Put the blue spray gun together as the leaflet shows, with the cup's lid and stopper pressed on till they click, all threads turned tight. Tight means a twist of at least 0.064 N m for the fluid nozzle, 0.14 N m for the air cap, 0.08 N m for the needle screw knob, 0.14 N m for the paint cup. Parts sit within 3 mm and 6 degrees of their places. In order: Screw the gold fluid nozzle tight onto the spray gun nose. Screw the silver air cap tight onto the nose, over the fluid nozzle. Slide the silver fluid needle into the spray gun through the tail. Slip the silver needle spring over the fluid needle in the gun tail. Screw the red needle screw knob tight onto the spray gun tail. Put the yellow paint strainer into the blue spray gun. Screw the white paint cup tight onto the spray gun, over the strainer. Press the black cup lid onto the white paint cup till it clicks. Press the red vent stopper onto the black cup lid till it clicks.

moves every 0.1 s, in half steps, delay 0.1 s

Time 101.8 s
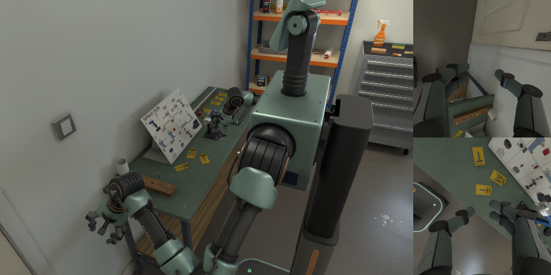C535 R510695542464593513466474591025t500478645i512521646m488521646e609657539 L416679386449586504416450522045t500532645i512469646m488469646e498665335

hold
hold
hold
hold
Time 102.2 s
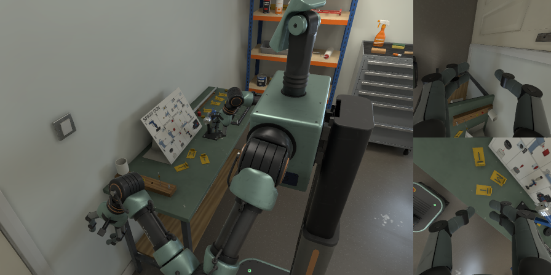C535 R510695541464592513466474590025t500478645i512521646m488521646e609657539 L417680385449586504416450521045t500532645i512469646m488469646e498665334

R493520493492494499500
R481542484483488500500
R461558474481488504500
R445562466485490511500
